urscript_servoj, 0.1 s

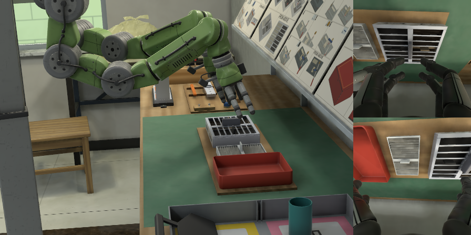R joints 17 -10 64 67 132 128 40, 549 -353 984, 30 -14 -94, 24 97 -7, 126, tips 18 -101 127, 18 100 130, -18 101 129, -18 -100 130. L joints -41 28 37 48 30 -117 -25, 570 -180 989, 32 -7 -95, 23 97 0, 32, tips 18 24 147, 18 -24 147, -18 -24 147, -18 23 147. Torso joints 744. Base. Camera -111 -1918 1482, 27 92 -29, 95 -29 -5
servoj([0.2941, -0.1723, 1.1240, 1.1610, 2.3011, 2.2257, 0.6997]) # right
rq_move(0) # right
set_thumb([0.018, -0.101, 0.127]) # right
set_index([0.018, 0.100, 0.130]) # right
set_middle([-0.018, 0.101, 0.129]) # right
set_ring([-0.018, -0.100, 0.130]) # right
servoj([-0.7211, 0.4886, 0.6483, 0.8291, 0.5313, -2.0506, -0.4341]) # left
rq_move(191) # left
set_thumb([0.018, 0.024, 0.147]) # left
set_index([0.018, -0.024, 0.147]) # left
set_middle([-0.018, -0.024, 0.147]) # left
set_ring([-0.018, 0.023, 0.147]) # left
set_torso([0.744])
set_base([0.000, 0.000, 0.0000])

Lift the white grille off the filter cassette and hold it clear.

servoj([0.2896, -0.1358, 0.9935, 1.1596, 2.3809, 2.0874, 0.7806]) # right
set_thumb([0.018, -0.102, 0.127]) # right
set_index([0.018, 0.102, 0.128]) # right
set_middle([-0.018, 0.103, 0.128]) # right
set_ring([-0.018, -0.102, 0.128]) # right
servoj([-0.7207, 0.5257, 0.5443, 0.7880, 0.4627, -1.9033, -0.4933]) # left
rq_move(190) # left
set_ring([-0.018, 0.024, 0.147]) # left
set_base([0.000, 0.000, 0.0001])
